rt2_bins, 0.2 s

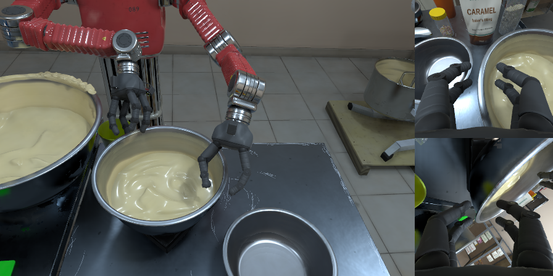R 667 103 182, 78 6 -62, 38 75 55, 45, tips 18 -30 147, 18 31 147, -18 31 147, -18 -31 147. L 858 331 175, 71 -27 -65, -34 -94 2, 44, tips 18 30 147, 18 -31 147, -18 -31 147, -18 31 147. Camera 1306 254 713, -75 7 -66, 5 100 5

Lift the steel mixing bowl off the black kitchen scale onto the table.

0 137 124 115 128 128 128 187 128 131 128 128 125 128 128 125 128 128 131 128 132 123 114 128 128 128 185 128 125 128 128 130 128 128 130 128 128 126 128
